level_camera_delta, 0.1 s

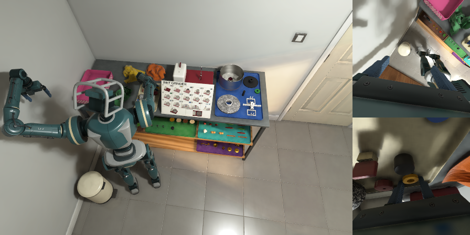R -241 1557 1287, 62 79 1, -2 0 100, 39. L -906 1060 823, 0 100 0, 96 0 27, 110. Base. Camera 1578, -4 85 52, 100 4 0

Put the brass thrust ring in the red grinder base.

R500490500500500500461 B500500500
